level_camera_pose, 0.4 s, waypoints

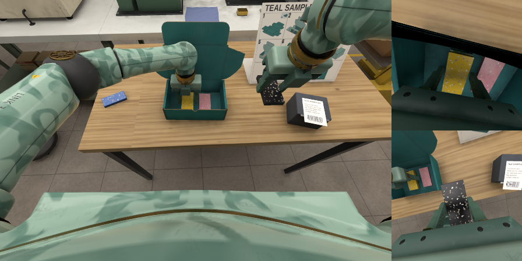R 202 295 288, -1 97 26, 100 1 1, 49. L -35 501 415, 1 100 -1, 100 -1 -1, 61. Base. Head 0 62. Camera 1379, 0 88 47, 100 0 0
R551574322499597526600501501049 L491625354501600499600499499061 B500500500 E500500

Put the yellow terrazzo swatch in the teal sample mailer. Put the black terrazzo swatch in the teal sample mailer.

R532585337500597526600500500043 L489607353501600500600499499061 E499500
